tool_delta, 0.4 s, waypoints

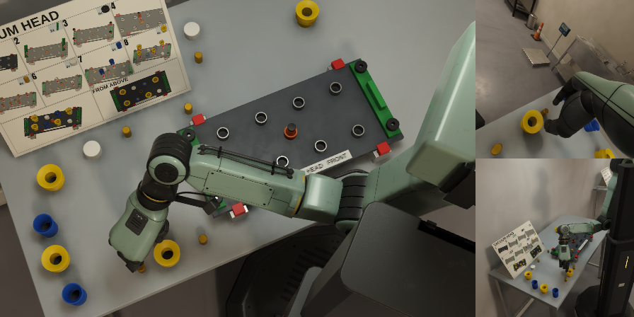R -166 1300 263, 0 100 0, -61 1 -79, 24, tips 19 26 149, 20 86 150, 8 52 89, -13 48 80. Base. Camera 2245, 1 94 33, 100 -1 0

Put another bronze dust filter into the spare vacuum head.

R493530537499500469501t500500500i500500500m500500500r500500499 B500500500
